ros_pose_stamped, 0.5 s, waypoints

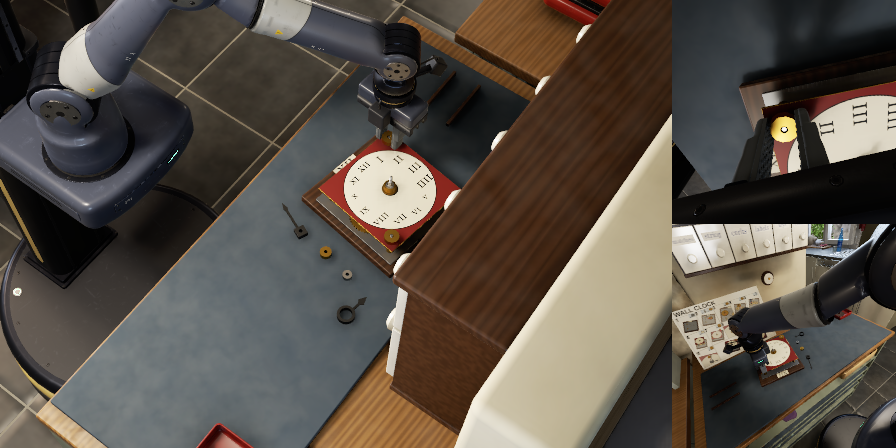R 508 290 82, 0 0 -100, 100 -8 0, 22. Base. Camera 991 -561 1478, -28 41 -87, 81 59 1
pose: {position: {x: 0.5076, y: 0.2897, z: 0.0820}, orientation: {x: -0.735, y: -0.678, z: -0.002, w: 0.000}}
gripper: {position: 0.0225}
base: {forward: 0.0000, left: 0.0000, turn_left: 0.000}

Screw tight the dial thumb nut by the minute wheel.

pose: {position: {x: 0.5073, y: 0.2888, z: 0.0820}, orientation: {x: -0.985, y: -0.174, z: -0.002, w: 0.004}}
gripper: {position: 0.0166}
